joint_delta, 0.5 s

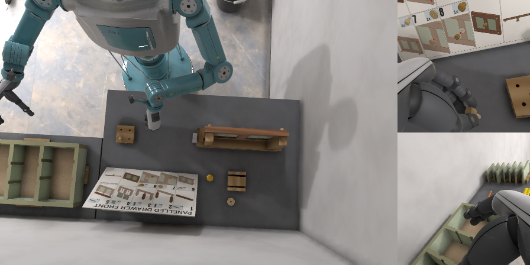R joints 38 39 -3 141 16 -115 113, 486 -339 1165, 78 29 -55, 27 -96 -13, 96, tips 15 -12 123, 21 106 124, 4 106 125. L joints 40 28 -54 119 24 -92 91, 440 72 894, -8 -40 -91, -91 -35 23, 5, tips 15 -36 124, 24 -57 125, 6 -56 125. Torso joints 331. Base. Camera 637 298 2244, -12 0 -99, -5 100 0

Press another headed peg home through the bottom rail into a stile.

R500500499500499500500500 L177758785638536765684495t501492498i498505499m500503499 B500500500
